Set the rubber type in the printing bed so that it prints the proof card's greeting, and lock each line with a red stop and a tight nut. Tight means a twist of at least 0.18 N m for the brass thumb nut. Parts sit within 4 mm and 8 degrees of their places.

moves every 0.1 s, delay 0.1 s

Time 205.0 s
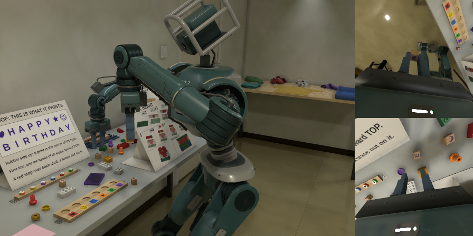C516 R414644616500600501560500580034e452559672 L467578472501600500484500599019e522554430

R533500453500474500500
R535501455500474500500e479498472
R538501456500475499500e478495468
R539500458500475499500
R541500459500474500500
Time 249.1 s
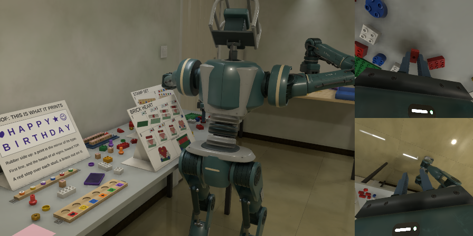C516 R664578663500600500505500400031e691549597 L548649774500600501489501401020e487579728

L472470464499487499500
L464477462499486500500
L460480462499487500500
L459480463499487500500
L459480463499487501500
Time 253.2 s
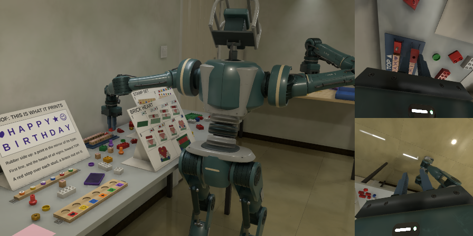C516 R663578663500600500505500400031e691549597 L413648706500600500588500452020e438573637

L500515499
L500516500
L501516500
L500510500
hold
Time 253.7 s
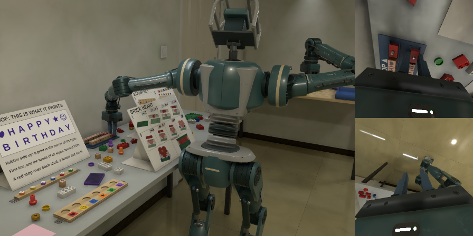C516 R663578663500600500505500400031e691549597 L413656706500600500588500452020e438575639

hold
hold
L500501500500500500512
hold
hold
L500500500
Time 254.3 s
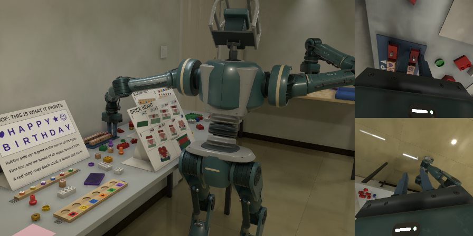C516 R663578663500600500505500400031e691549597 L413656706500600500588500452032e438575639

hold
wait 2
L500486500500500500509e501498495
L501472503500499500500e500494496
L506468514500497500500
L513472528500495500500
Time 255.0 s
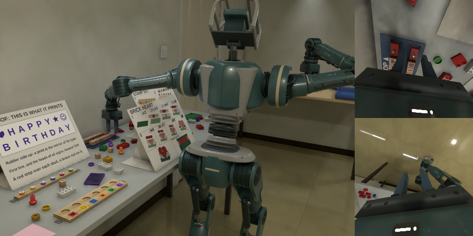C516 R663578663500600500505500400031e691549597 L414646708500600500589500454041e437572638

L518484540500493500500e494497527
L521495546500493500500e494502536
L521500548500493500500e495501542
L522501549500493500500e497498545
L522500549500494500500e500497547
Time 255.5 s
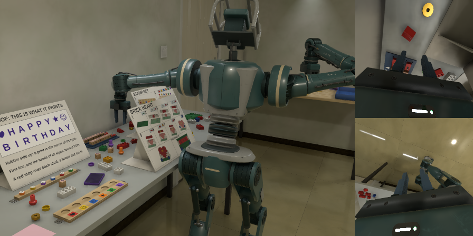C516 R663578663500600500505500400031e691549597 L425642729500600500594500465041e435571658

L521501546500494501500e503497545
L516506537501494501500e504496538
L511512525501496500500e505498527
L505509512500498500500
hold
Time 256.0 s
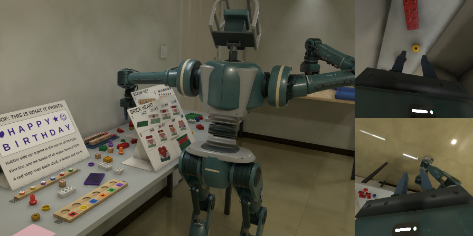C516 R663577663500600501505501400031e691548597 L434645749500600500597500474041e438570676

hold
L500500499
hold
hold
hold
L501501499
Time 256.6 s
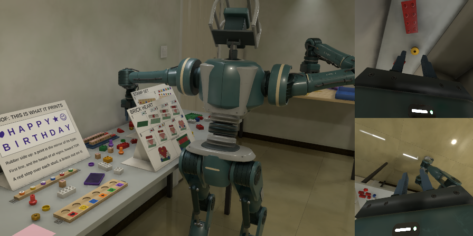C516 R663578663500600500505500400031e691548597 L434646748499600500597500474041e438570676

hold
hold
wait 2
Le500493502
L499499500e500487504
L499499501e500487504
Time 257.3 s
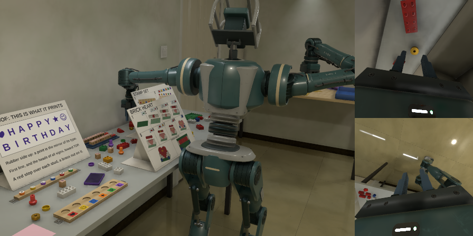C516 R663578663500600500505500400031e691548597 L435646748500600500597500474041e438567676

Le500489504
Le500488503
Re500500499 L500499500e501489504
Le502488504
Re500500500 L500500500e501489504
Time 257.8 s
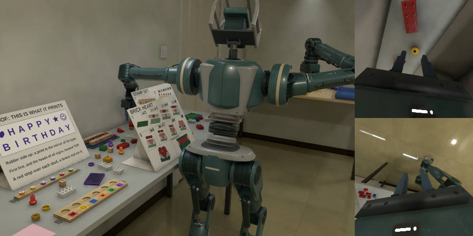C516 R663578663500600501505501400031e691548597 L434646748500600500597500474041e438561679

L500499501501500500500e502490504
Le502490505
hold
L500499501e502493505
Le503490507
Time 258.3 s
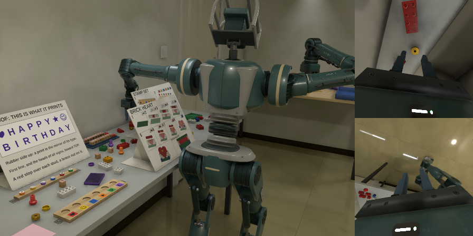C516 R663578663500600500505500400031e691548597 L435646748500600500597500474041e439557681

hold
Le502493504
Le503490506
L500500500e503491505
Le503493506
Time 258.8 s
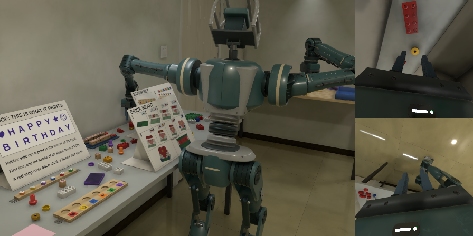C516 R663578663500600500505500400031e691548597 L435646748500600500597500474041e441552683

L500499501e504491506
Le504491507
Le504491506
hold
hold
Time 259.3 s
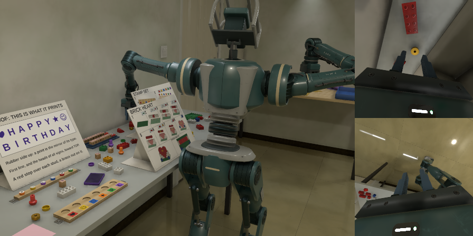C516 R663578663500600500505500400031e691548597 L434646748500600500597500475041e443548686

hold
hold
L502516498
L503531496
L503533496
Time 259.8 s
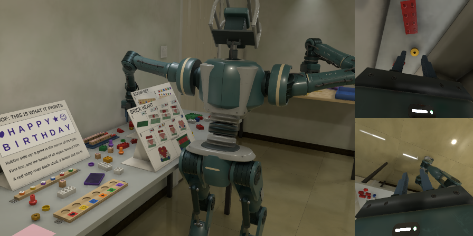C516 R663578663500600500505500400031e691548597 L435653747500600500597500475041e443551688

L501525497
L501514499
L500504500
hold
L500500500500501500477
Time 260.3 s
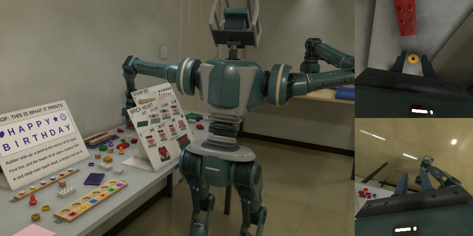C516 R663578663500600500505500400031e691548597 L436659747500600500597500475041e443555690

L500500500
hold
hold
hold
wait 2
L500500500500499500490
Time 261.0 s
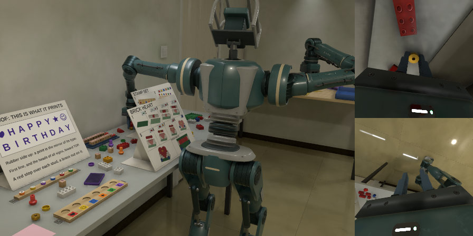C516 R663578663500600500505500400031e691548597 L436660747500600500597500474026e443555690

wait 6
L500499500
hold
hold
hold
L500485501
L499469499500500501500
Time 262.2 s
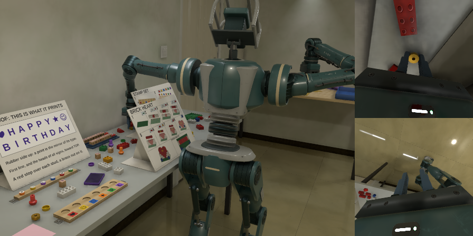C516 R663578663500600500505500400031e691548597 L436657747500600500597500475026e443554689

L495460489500499501500
L490462478500497500500
L482476465500496499500
L477491455500495499500
L475499451500495500500
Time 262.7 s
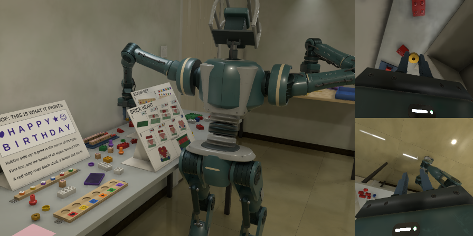C516 R663578663500600500505500400031e691548597 L426642730500600501598501481026e443536679

L474500450499495500500
L474500450499496500500
L476502453500496500500
L481510464500496500500
L488518477499497500500
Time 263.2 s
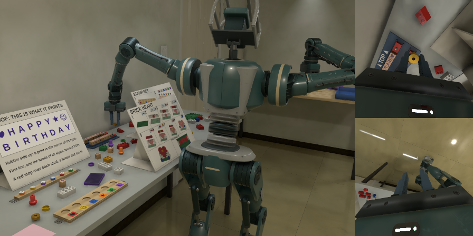C516 R663578663500600500505501400031e691548597 L414645708500600501599500489026e442532668

L495515490
L498505497
hold
hold
L501504499500499500500
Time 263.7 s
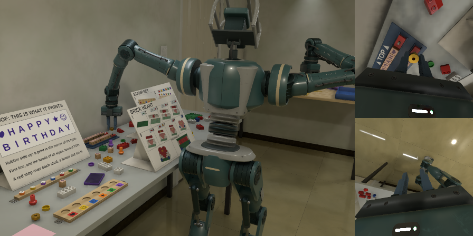C516 R663578663500600500505500400031e691548597 L413648706499600500599501489026e442534668

L501508498
L502509499500499500500
L501508500
L500506499
L500505499
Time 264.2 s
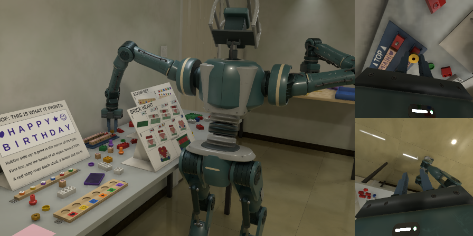C516 R663578663500600500505500400031e691548597 L413652705499600500600501491026e441536670

L500504500
L500504500
hold
hold
hold
L500501500500522500500
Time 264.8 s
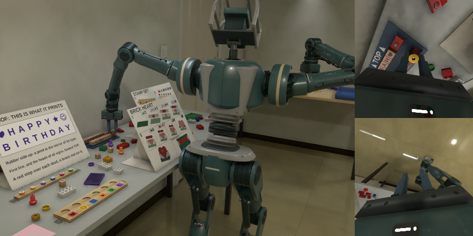C516 R664578663500600500505500400031e691548597 L413653705500600500600500491026e441537670

L500501500500544500500
L500501499500553500500e495508484
L500501499499550500500
L500501499499532500500
L500501500500509500510
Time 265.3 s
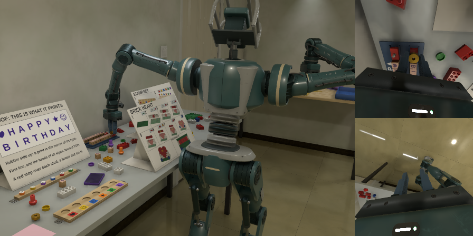C516 R664578663500600500505500400031e691548597 L414653705499600500564501423026e439540664

L499501500500486500507
L499500501500469500500
L500499502500462500500
L500499502501460500500
L499499502501460500500
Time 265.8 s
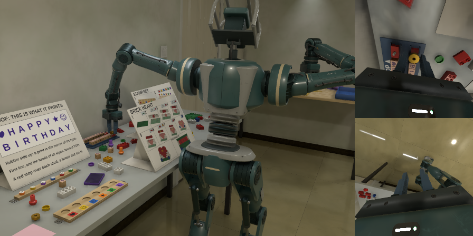C516 R663578663500600500505500400031e691548597 L414653706499600500594501466033e440538668

L499499502500461500500
L499499501500461500500
L498499501501464500500
L499499501501478500500e501499502
L500500501500496500491
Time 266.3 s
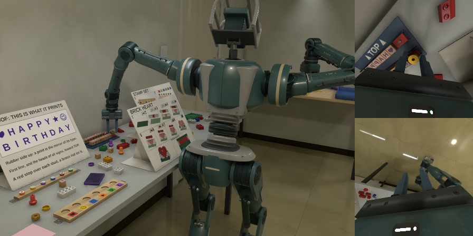C516 R663578663500600500505500400031e691548597 L413653706500600500596500526033e441536672

L501500500499521500500
L502500500499541500500
L502500499500550500500
L502500499500552500500
L502500499499552500500
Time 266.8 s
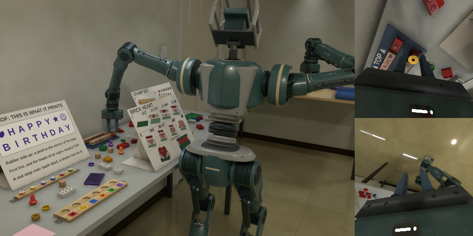C516 R663578663500600500505500400031e691548597 L414653706499600500595501469031e440538668

L501501498499552500500
L501501498499552499500e496508484
L500501498499549500495
L500501499500531500500
L499501500500507500510
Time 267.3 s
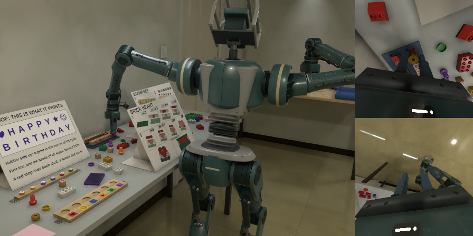C516 R664578663500600500505500400031e691548597 L415653706499600500530500405028e438541661

L498501501500480500505
L499500502501458500500
L499499502501449500500
L498499502501448500500
L498500502500448501500
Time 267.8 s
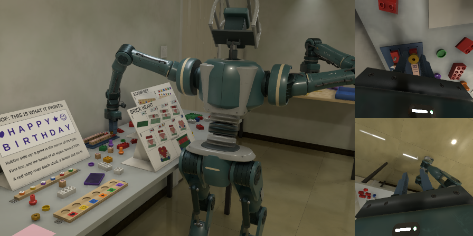C516 R663578663500600500505500400031e691548597 L414653706500600500579500438033e440538666

L498500501500448500500
L498500500501448500500e503496509
L498500500501452501500
L499500500500470501500
L499500500500493500491
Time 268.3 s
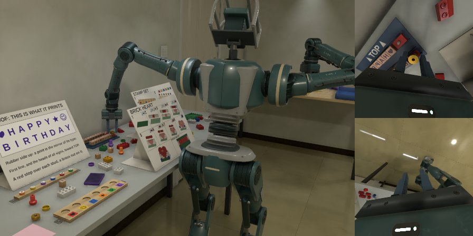C516 R663578663500600500505500400031e691548597 L413653706499600500597501525033e442536673

L501500501500520500500
L502500500500541500500
L502500500499551500500
L502500499499553499500
L502500498499552499495
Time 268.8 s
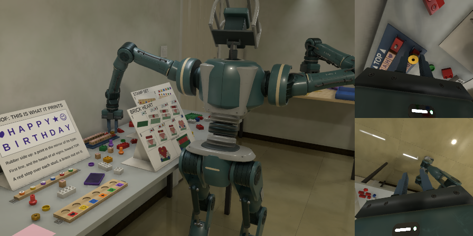C516 R664578663500600500505500400031e691548597 L414653706499600500595501469028e440538668

L501500498500552500500
L501501498499552500500e496508484
L500501498499548500500
L500501499500530499500
L499500499500511500500
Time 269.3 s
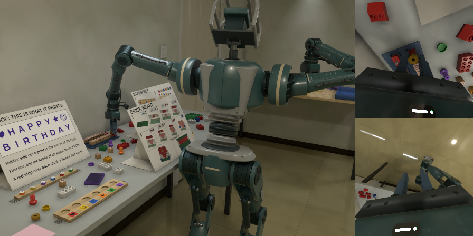C516 R664578663500600500505500400031e691548597 L415653706500600500531500405028e438541661

hold
hold
L498500501500478500510
L498500502500456500505
L497500502500447501500
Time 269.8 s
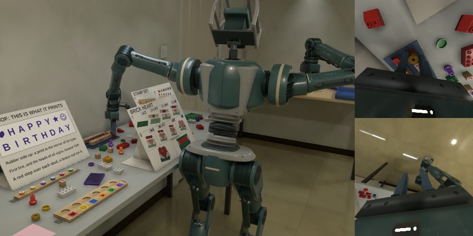C516 R663578663500600500505500400031e691548597 L414653706500600500548500412033e439540663

L498500502501447501500
L498500502501447500500
L498500501501448500500
L498500501501448500500
L498500500501451501500
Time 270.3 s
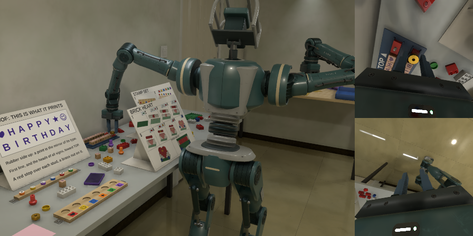C516 R663578663500600500505500400031e691548597 L413653706500600500600500493033e441537671

L499500500500470501500
L500500500500493500491
L501500500500520499500
L502500500499542500500e496505487
L502500499499551500500
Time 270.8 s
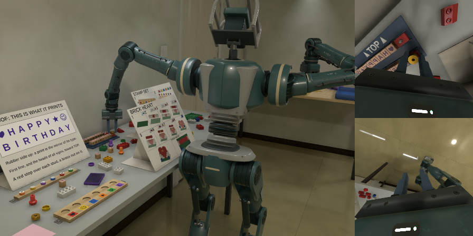C516 R663578663500600500505500400031e691548597 L413653707499600500600501498028e441537670

L502500499499552499500
L502500498499552499495
L501500498500553500500
L501501498500552500500
L500501498499548500500
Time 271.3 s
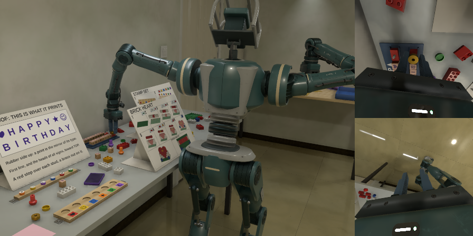C516 R664578663500600500505500400031e691548597 L415653706499600500562501421028e439540663

L500501498499530500500
L499501500500508500510
L498500501500480500505
L498500502500458500500
L499500502501449500500e502496510
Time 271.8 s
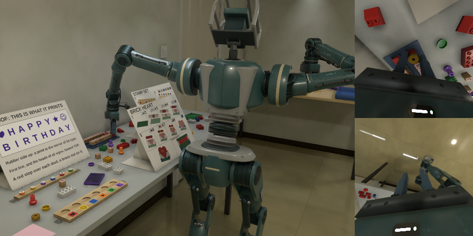C516 R663578663500600500505500400031e691548597 L414653706499600500549500413033e439540664

L498500502501448500500
L498500502501448500500
L498500501500448501500
L498500501500448501500
L498500500501451500500
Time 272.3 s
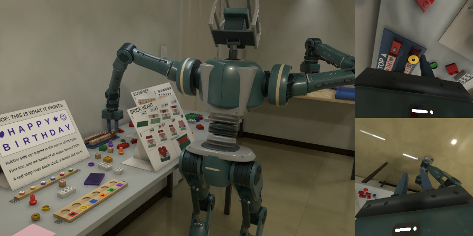C516 R663578663500600500505500400031e691548597 L413653706499600500600501492033e441537671

L498500500501469500500
L499500500500493500491
L501500500500521500500
L502500500500542500500
L502500499499551500500e495506485
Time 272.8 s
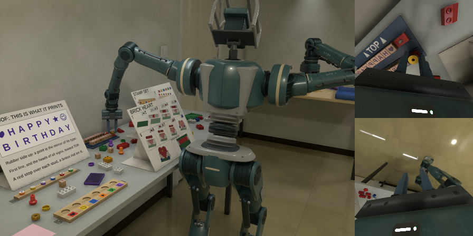C516 R663578663500600500505500400031e691548597 L413653707500600500600500498028e441537670

L502500499499552500500
L502500498499552500495
L501500498499552499500
L501500498499552499500
L500501498500548500500
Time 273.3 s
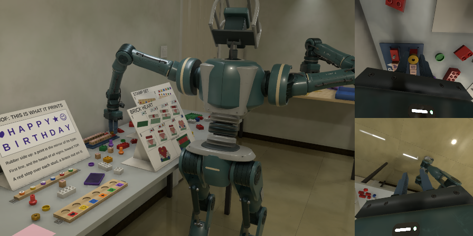C516 R664578663500600500505500400031e691548597 L415653706500600500554500416028e439540663

L500501498500530500500
L499500500500508500510
L499500501500480500505
L499500502500458500500
L499500502500449500500e502496510
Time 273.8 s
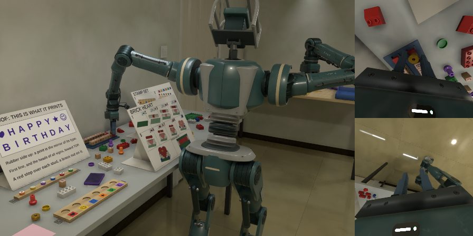C516 R663578663500600500505500400031e691548597 L414653706500600500557500418032e439540664

L498500502501448500500
L498500502501448501500
L498500501501448501500
L498500501501448500500
L498500500501452500500
